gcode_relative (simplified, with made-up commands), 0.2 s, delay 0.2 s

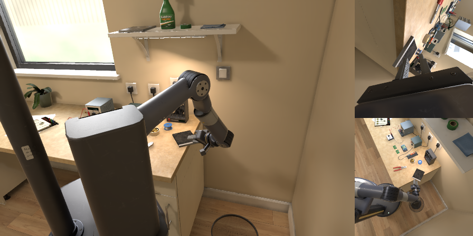R 337 -456 818, 88 27 -40, 9 72 69, 28. Camera -569 36 1466, 81 -37 -45, -45 -89 -7

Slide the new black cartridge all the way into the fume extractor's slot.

G91 G1 X-5.2 Y-0.7 Z-7.8 A8.9 B-3.7 C-7.0 S28.3
